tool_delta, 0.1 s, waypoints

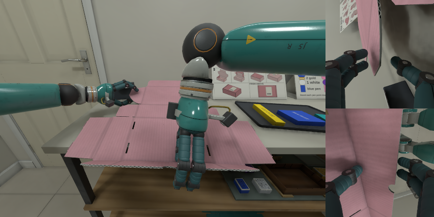R 39 214 169, -14 96 -25, -1 -26 -97, 59, tips 0 -39 145, 12 38 146, -12 38 147. L -134 163 502, 79 19 59, -30 95 10, 38, tips 0 28 145, 12 -28 146, -12 -28 146. Base. Head 0 25. Camera 1052, 0 42 91, 100 0 0

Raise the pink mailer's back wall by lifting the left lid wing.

R500500500501500500503t500497500i500500500m500500500 L509495513501502500489t500498500i500501500m500502500 B500500500 E498500
